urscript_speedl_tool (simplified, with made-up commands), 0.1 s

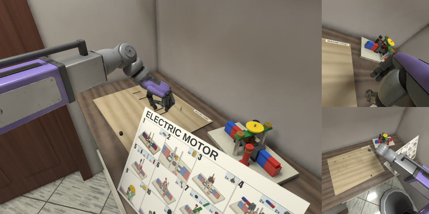R -12 401 584, 0 100 1, 99 0 -12, 28, tips 15 26 122, 24 69 123, 6 69 122, -9 31 79, -18 32 70. Base. Camera 584, -2 57 82, 100 3 0

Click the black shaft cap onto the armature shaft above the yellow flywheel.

speedl(in_tool([0.027, -0.242, 0.052, 0.00, -0.01, -0.07]), a=5)
rq_move(178)
set_thumb([0.000, 0.000, 0.000])
set_index([0.000, 0.000, 0.000])
set_middle([0.000, 0.000, 0.000])
set_ring([0.000, 0.000, 0.000])
set_little([0.000, 0.000, 0.000])
set_base([0.000, 0.000, 0.00])
